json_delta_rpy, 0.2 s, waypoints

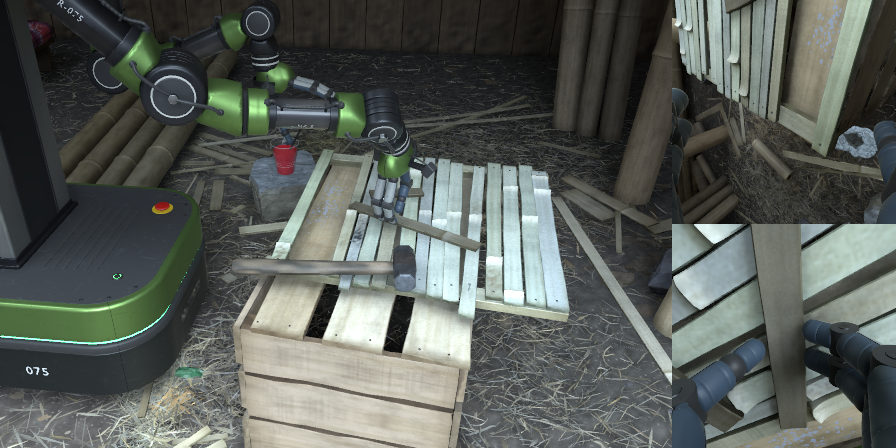R 685 -2 368, 0 0 -100, -46 -89 0, 26, tips 0 -22 145, 12 21 147, -12 21 147. L 489 219 462, 69 -7 -72, -72 2 -69, 126, tips 0 75 145, 12 -74 147, -12 -74 147. Camera 682 -1107 1017, -9 85 -53, 99 11 1

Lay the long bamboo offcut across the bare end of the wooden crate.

{"right": {"position": {"x": 0.1, "y": -0.1, "z": 0.0}, "grip": 0.13, "thumb": {"thumb_x": 0.0, "thumb_y": 5.0, "thumb_z": 0.0}, "index": {"index_x": 0.0, "index_y": -5.0, "index_z": 0.0}, "middle": {"middle_x": 0.0, "middle_y": -5.0, "middle_z": 0.0}}, "left": {"position": {"x": -0.1, "y": 0.0, "z": -0.1}}}
